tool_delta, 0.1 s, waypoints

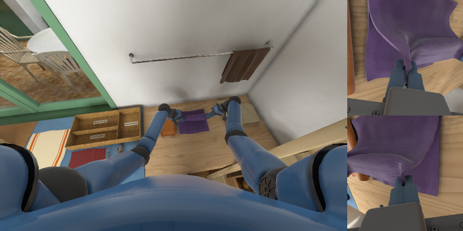R 270 794 488, -58 82 0, 80 57 16, 3. L 68 794 461, 57 81 14, 81 -58 7, 9. Base. Head 0 58. Camera 1698, 0 85 53, 100 0 0

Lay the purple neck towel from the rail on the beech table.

R483508512501501500498 L482491512500500500498 B500501500 E499500
